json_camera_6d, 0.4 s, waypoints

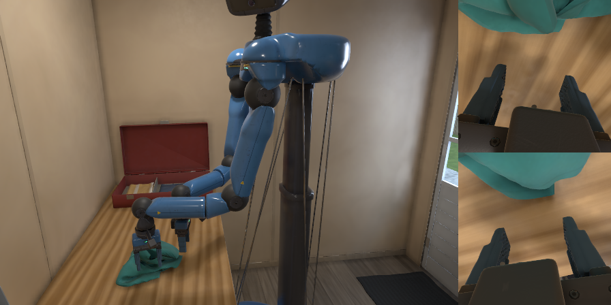R -185 378 1241, 2 96 28, 3 -28 96, 64. L -292 407 1096, 2 96 27, 95 -10 28, 64. Base. Camera 785, -2 -96 -27
{"right": {"position": [-0.185, 0.378, 1.241], "rotation": [-0.999, 0.011, 0.035, 0.030, -0.278, 0.960], "gripper": 0.064}, "left": {"position": [-0.292, 0.407, 1.096], "rotation": [-0.301, -0.251, 0.920, 0.953, -0.104, 0.283], "gripper": 0.064}, "base": [0.000, 0.000, 0.000]}

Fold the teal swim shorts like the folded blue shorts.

{"right": {"position": [-0.187, 0.384, 1.243], "rotation": [-0.999, 0.008, 0.039, 0.036, -0.270, 0.962], "gripper": 0.064}, "left": {"position": [-0.292, 0.410, 1.102], "rotation": [-0.304, -0.254, 0.918, 0.952, -0.104, 0.286], "gripper": 0.064}, "base": [0.000, 0.000, 0.000]}
